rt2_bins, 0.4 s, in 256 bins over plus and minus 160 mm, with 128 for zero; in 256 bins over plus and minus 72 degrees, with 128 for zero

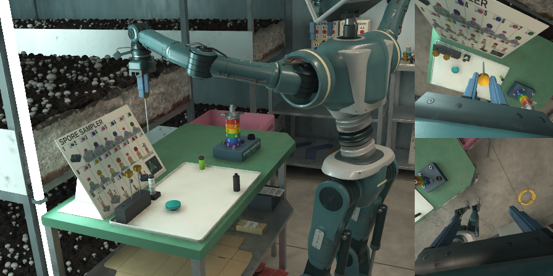R 354 -325 1315, 0 0 -100, 0 -100 0, 110. L 545 461 1215, 3 0 -100, 47 -88 1, 25. Base. Camera -866 1485 1653, 69 -64 -34, -69 -72 -6

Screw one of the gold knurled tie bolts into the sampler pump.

0 128 128 128 128 128 128 0 148 52 129 128 128 129 210 128 128 128
